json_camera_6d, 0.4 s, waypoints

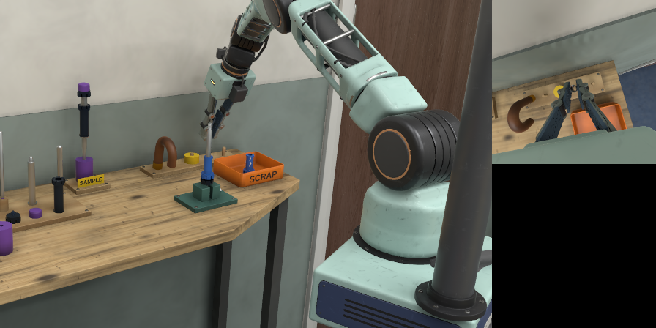R -86 -81 1776, -33 71 62, 79 -16 60, 14. Camera 624, 7 -94 -34
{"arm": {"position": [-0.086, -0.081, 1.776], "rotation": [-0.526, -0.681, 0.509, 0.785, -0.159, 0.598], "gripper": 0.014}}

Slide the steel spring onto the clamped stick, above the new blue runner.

{"arm": {"position": [-0.077, -0.165, 1.691], "rotation": [-0.527, -0.679, 0.511, 0.785, -0.160, 0.598], "gripper": 0.009}}
